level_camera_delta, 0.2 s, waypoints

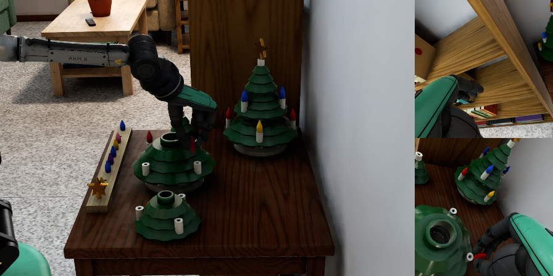R -46 491 1054, 1 100 0, 75 -1 66, 3, tips 15 37 124, 24 55 126, 6 56 125, -10 42 56, -22 42 51. L -218 283 1461, 0 100 0, -93 0 -36, 96, tips 15 12 123, 21 -106 124, 4 -106 125, -13 -107 122, -28 -104 102. Camera 605, -1 42 91, 100 3 0

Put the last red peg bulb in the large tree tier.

R506508502500500500497t502510496i499494498m500495498r500499500l501499501 L500500500
